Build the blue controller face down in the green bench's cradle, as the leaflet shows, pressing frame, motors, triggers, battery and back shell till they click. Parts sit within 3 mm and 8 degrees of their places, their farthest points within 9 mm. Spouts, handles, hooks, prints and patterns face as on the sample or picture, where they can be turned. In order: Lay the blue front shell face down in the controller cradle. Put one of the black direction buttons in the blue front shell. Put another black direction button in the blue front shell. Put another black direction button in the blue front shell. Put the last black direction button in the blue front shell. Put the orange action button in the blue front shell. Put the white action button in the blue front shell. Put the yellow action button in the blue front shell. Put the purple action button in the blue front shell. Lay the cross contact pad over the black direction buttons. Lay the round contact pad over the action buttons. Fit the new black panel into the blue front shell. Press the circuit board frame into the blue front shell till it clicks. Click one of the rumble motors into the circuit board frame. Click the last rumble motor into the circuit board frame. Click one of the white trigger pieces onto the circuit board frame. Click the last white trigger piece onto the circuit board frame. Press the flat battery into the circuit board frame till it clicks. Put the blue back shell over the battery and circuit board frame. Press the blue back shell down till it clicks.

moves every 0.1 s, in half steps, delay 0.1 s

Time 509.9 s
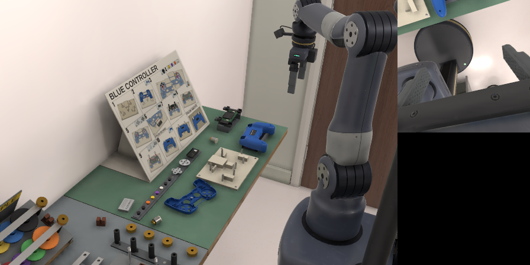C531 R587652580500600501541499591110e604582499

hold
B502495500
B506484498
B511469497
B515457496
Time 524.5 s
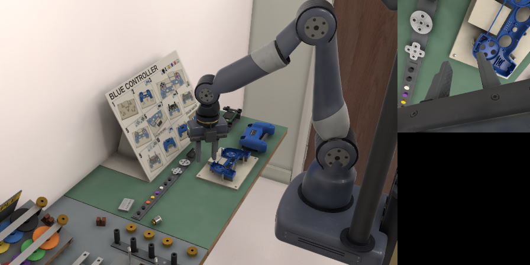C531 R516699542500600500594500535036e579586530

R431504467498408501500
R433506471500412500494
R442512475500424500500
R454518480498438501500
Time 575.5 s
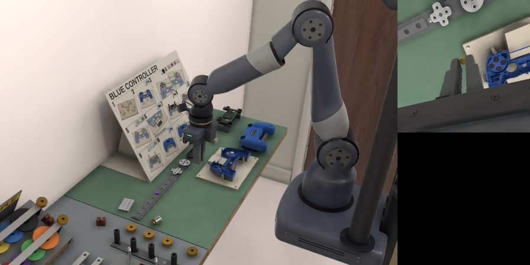C531 R515697540499600499549501587009e580586530

R584500577500456500500
R573500565500464500500
R559502552502470499500
R537508534502480499500
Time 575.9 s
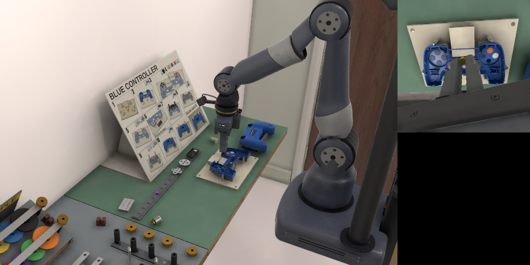C531 R533697557499600499518501598009e591583533

R521510521502490499500
R508508510
R502502503
R501500502500500500500
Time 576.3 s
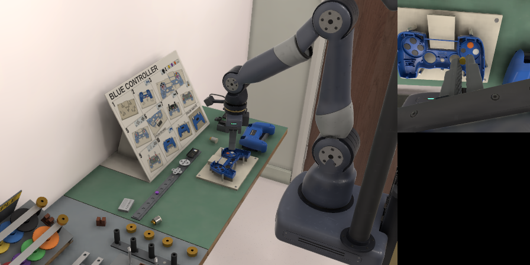C531 R539699562500600500509500600009e593583533

hold
hold
R499514498
R497528499500498500500
R497530499
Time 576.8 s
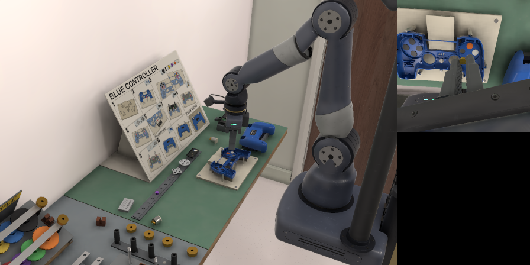C531 R539700562500600500509500600009e592583534

R500524500
hold
R503504501
hold
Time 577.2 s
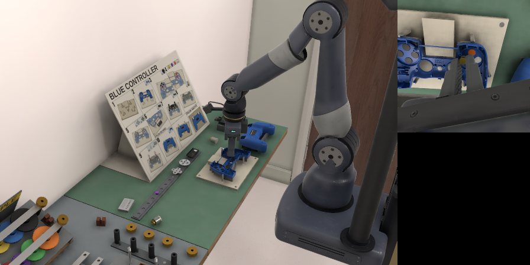C531 R538706562500600500508500600009e588585536

hold
R500498500500500500503
hold
hold
hold
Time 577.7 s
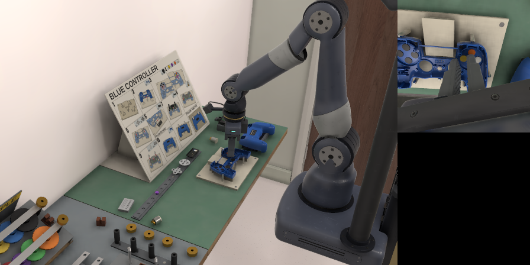C531 R538706562500600500508500600012e588585536

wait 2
R501490502
R499478498
R482466485
R461464467
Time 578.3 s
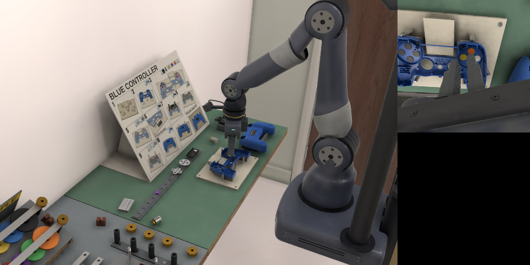C531 R538703562500600500508500600012e590584535

R434476443500502500500
R412492423500502500505
R400500416
R400502416
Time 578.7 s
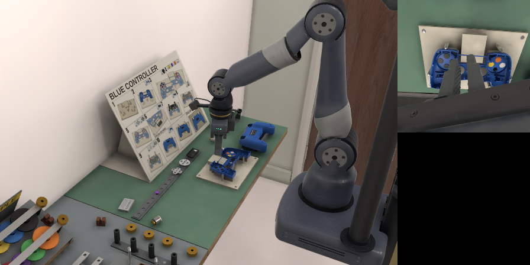C531 R524698550500600500509500600013e585585532

R399502414498502501500
R400502416
R403502417
R408504421500502500506
